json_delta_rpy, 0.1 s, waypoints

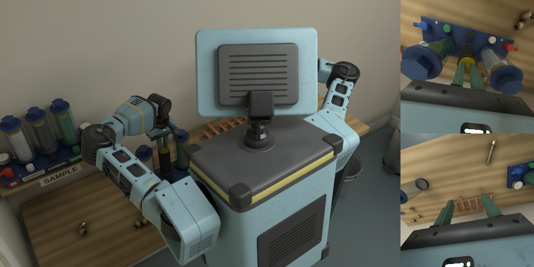R 400 -331 273, 0 1 -100, 2 100 1, 62. L 472 66 184, 1 1 -100, 1 100 1, 14. Base. Camera -500 500 1190, 63 -40 -67, -55 -84 -2

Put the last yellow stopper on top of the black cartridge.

{"right": {"position": {"x": 1.2, "y": 0.2, "z": -1.1}, "rotation": {"roll": -0.1, "pitch": 0.0, "yaw": -0.4}}, "left": {"position": {"x": -0.5, "y": 0.8, "z": -15.0}, "rotation": {"roll": 0.1, "pitch": 0.4, "yaw": 0.4}, "grip": 0.00}, "base": {"forward": 0.0, "left": -0.4, "turn_left": 0.0}}
